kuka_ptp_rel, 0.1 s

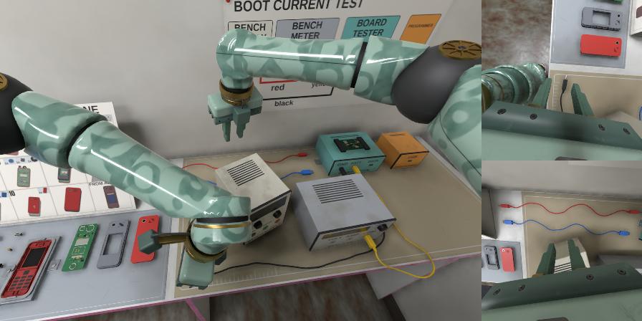R joints 103 10 -99 69 120 -92 67, 582 -27 1023, 16 6 -99, 33 -94 0, 25. L joints 103 6 -117 120 -124 105 -17, 306 89 919, 4 41 -91, 99 -10 -1, 39. Torso joints 340. Base. Head -5 46. Camera 146 -7 1378, 69 -6 -72, -9 -100 0

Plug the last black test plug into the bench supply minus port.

L: PTP_REL {A1 -0.07, A2 -0.09, A3 -0.03, A4 -0.04, A5 -0.03, A6 -0.02, A7 0.09}
